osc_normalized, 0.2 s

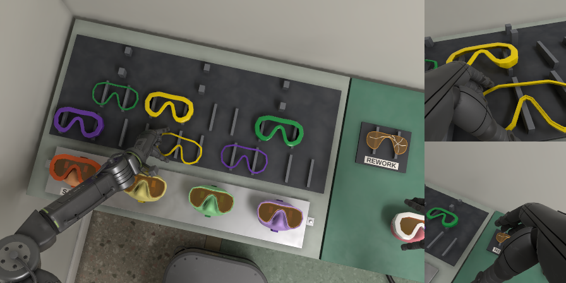R 483 -318 293, -1 46 -89, 100 3 0, 81, tips 12 -9 104, 18 87 105, 3 88 106, -10 88 102, -23 85 88. L 573 261 16, 10 -53 -84, -98 -21 2, 54, tips 13 6 104, 13 -84 105, 5 -37 62, -8 -34 56, -18 -33 50. Base. Camera 446 114 1146, 14 2 -99, 21 -98 1

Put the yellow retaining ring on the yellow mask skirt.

[0.000, 0.000, 0.000, 0.000, 0.000, 0.000, -1.00, 0.000, 0.000, 0.000, 0.000, 0.000, 0.000, 0.000, 0.000, 0.000, 0.000, 0.000, 0.000, 0.000, 0.000, 0.000, 0.000, 0.000, 0.000, 0.000, 0.000, 0.000, -0.21, -0.001, -0.040, 0.001, 0.000, 0.028, -0.001, 0.000, 0.000, 0.000, 0.000, 0.000, 0.000, 0.000, 0.000, 0.000, 0.000, 0.000, 0.000]
